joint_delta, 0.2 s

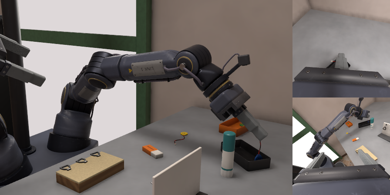R joints 15 -1 -11 79 43 103 109, 384 -276 233, 23 85 -47, 83 -42 -35, 110. L joints -39 74 -76 28 -139 -53 12, 786 6 78, 75 2 -66, 3 -100 0, 0. Torso joints 280. Camera 936 -723 340, -51 82 -25, 85 53 1

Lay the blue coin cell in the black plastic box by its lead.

L441475513641510555440500
